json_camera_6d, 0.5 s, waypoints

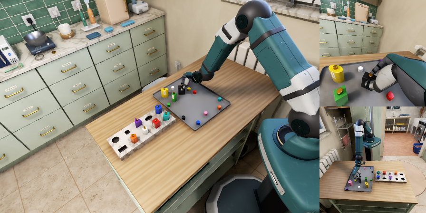R 134 -118 1120, -40 62 68, 5 -72 69, 8, tips 14 30 124, 15 62 125, 6 44 70. Base. Camera 1550, -9 -69 -72
{"arm": {"position": [0.134, -0.118, 1.120], "rotation": [-0.916, -0.310, -0.253, 0.053, -0.721, 0.691], "gripper": 0.008, "thumb": [0.014, 0.030, 0.124], "index": [0.015, 0.062, 0.125], "middle": [0.006, 0.044, 0.070]}, "base": [0.000, 0.000, 0.000]}

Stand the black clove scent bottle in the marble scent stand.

{"arm": {"position": [0.135, -0.116, 1.121], "rotation": [-0.897, -0.359, -0.260, 0.089, -0.720, 0.688], "gripper": 0.000, "thumb": [0.015, 0.035, 0.123], "index": [0.016, 0.058, 0.124], "middle": [0.006, 0.044, 0.066]}, "base": [0.000, 0.000, 0.000]}
